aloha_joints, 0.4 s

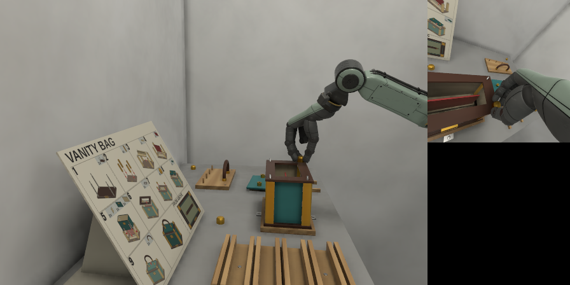R joints -6 18 97 -25 -87 41, 672 -13 155, 0 1 -100, 77 -64 0, 12, tips 19 39 148, 30 71 149, 8 70 150, -13 51 68. Torso joints 758. Base. Camera 746 968 373, 19 -97 -18, -98 -19 -1
[-0.100, 0.313, 1.686, -0.439, -1.520, 0.712, 0.11, 0.019, 0.039, 0.148, 0.030, 0.071, 0.149, 0.008, 0.070, 0.150, -0.013, 0.051, 0.068, 0.758, 0.000, 0.000, 0.000]

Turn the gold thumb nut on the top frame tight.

[-0.181, 0.474, 1.433, -0.662, -1.805, 1.328, 0.00, 0.021, 0.054, 0.144, 0.029, 0.063, 0.147, 0.007, 0.064, 0.146, -0.013, 0.051, 0.068, 0.758, 0.000, 0.000, 0.000]
